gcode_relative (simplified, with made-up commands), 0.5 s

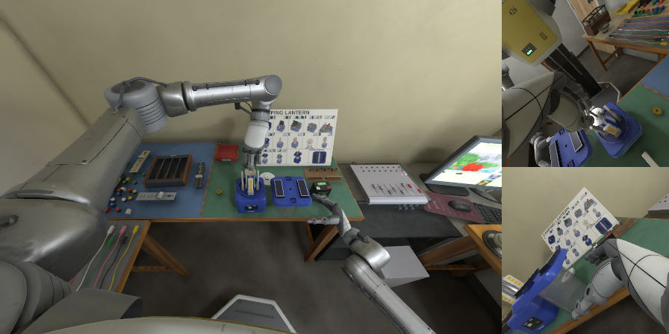R 519 -189 72, 29 94 -19, 95 -30 -1, 104, tips 9 -11 133, 25 111 135, 7 113 135, -11 113 132. L 563 70 254, 0 0 -100, 100 -8 0, 19, tips 16 -33 134, 25 -68 135, 7 -68 136, -11 -43 71. Base. Head 8 46. Camera 135 9 680, 69 10 -72, 14 -99 0

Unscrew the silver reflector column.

T1 G91 G1 X-0.3 Y0.0 Z0.2 A0.0 B0.0 C0.0 S103.4
T2 G91 G1 X-0.3 Y0.3 Z-43.9 A0.0 B0.1 C-1.0 S19.0
